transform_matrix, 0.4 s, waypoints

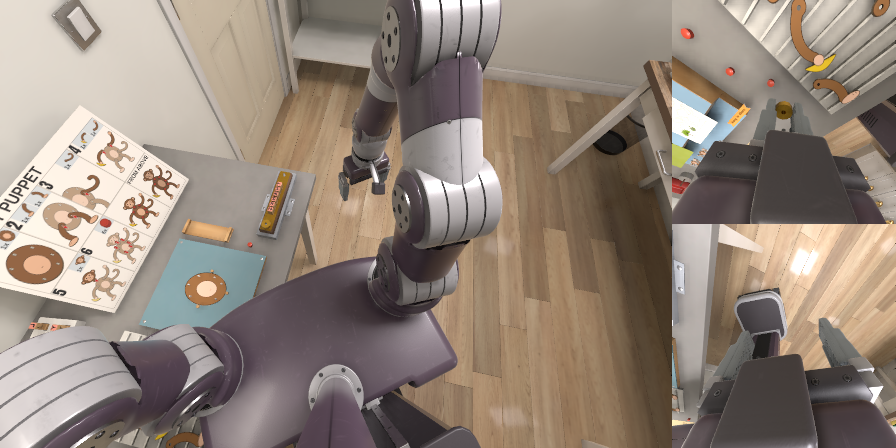R 331 -246 125, 0 0 -100, 0 -100 0, 94. L -47 425 86, -1 0 -100, -4 -100 0, 24. Base. Camera -5 -23 759, 38 -17 -91, -40 -92 0
right matrix: 1.000 0.000 0.000 0.331 0.000 -1.000 -0.002 -0.246 0.000 0.002 -1.000 0.125; gripper: 0.094
left matrix: 0.999 -0.041 -0.007 -0.047 -0.041 -0.999 0.000 0.425 -0.007 0.000 -1.000 0.086; gripper: 0.024
base: 0.000 0.000 0.000

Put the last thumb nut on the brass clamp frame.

right matrix: 1.000 0.000 0.000 0.331 0.000 -1.000 -0.001 -0.246 0.000 0.001 -1.000 0.125
left matrix: 0.998 0.055 -0.001 0.103 0.055 -0.998 -0.004 0.399 -0.001 0.004 -1.000 0.086; gripper: 0.000
